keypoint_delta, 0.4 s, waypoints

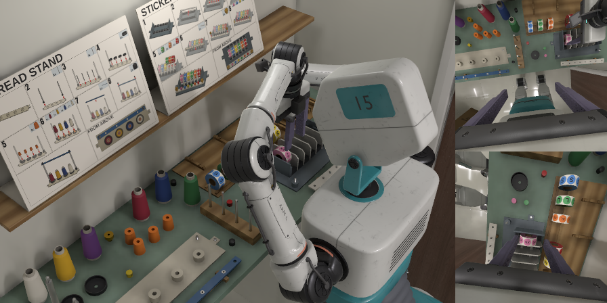R 126 1259 1486, -1 100 2, -76 -2 65, 68. L 119 1036 1207, 0 100 0, 64 0 77, 128. Base. Camera 1382, -1 66 75, 100 2 0

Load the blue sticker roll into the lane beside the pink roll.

R372509413465511527468479525 L500500500
